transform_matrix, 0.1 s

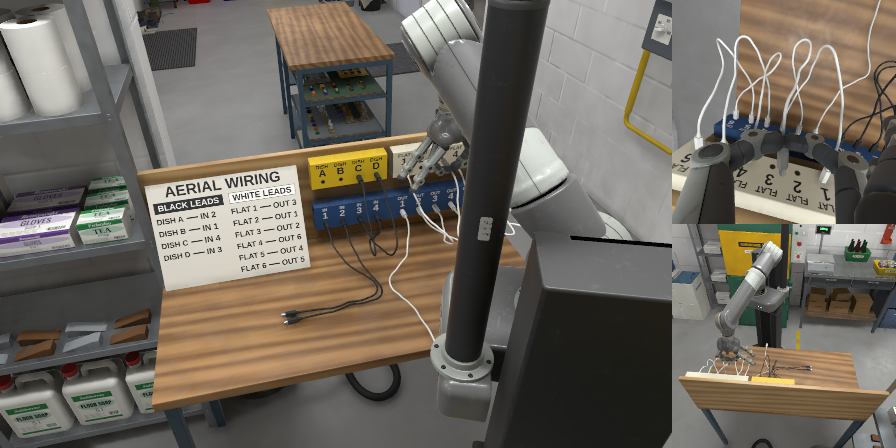R 615 177 262, 9 -8 -99, -53 84 -11, 0, tips 0 -12 158, 30 124 157, 0 9 160, -30 126 156. Base. Camera -557 218 944, 78 18 -59, 20 -98 -4
matrix: -0.843 -0.531 0.090 0.615 -0.538 0.839 -0.079 0.177 -0.034 -0.115 -0.993 0.262; gripper: 0.000; thumb: 0.000 -0.012 0.158; index: 0.030 0.124 0.157; middle: 0.000 0.009 0.160; ring: -0.030 0.126 0.156
base: 0.000 0.000 0.000

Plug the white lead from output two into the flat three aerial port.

matrix: -0.903 -0.421 0.087 0.638 -0.428 0.899 -0.092 0.183 -0.039 -0.120 -0.992 0.251; thumb: 0.000 -0.009 0.156; middle: 0.000 0.006 0.157
